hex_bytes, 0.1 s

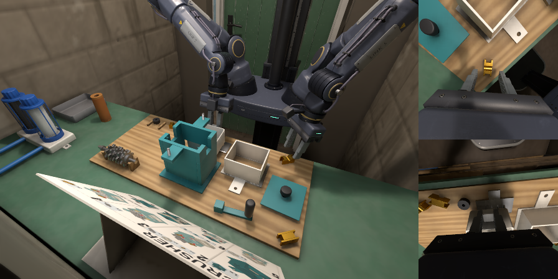R 9 436 606, -10 97 -20, 89 0 -46, 23. L 264 447 487, -17 99 -3, -21 0 98, 48. Camera 513, -1 63 77, 100 2 0

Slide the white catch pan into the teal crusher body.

7BF8008198047F67FEFFF800800800800800800904
